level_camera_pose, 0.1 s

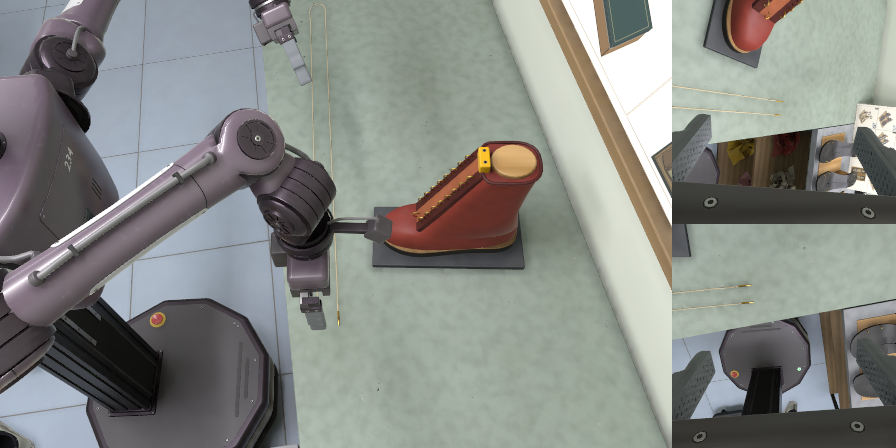R -84 740 351, 0 100 0, 3 0 -100, 110. L -117 776 764, 36 68 -64, 10 -71 -70, 110. Base. Camera 1103, -7 86 51, 100 8 0
R479685338500600500503500400110 L471694441536568436510429430110 B500500500

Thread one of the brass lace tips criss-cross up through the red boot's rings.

L474696427530565430501426432110
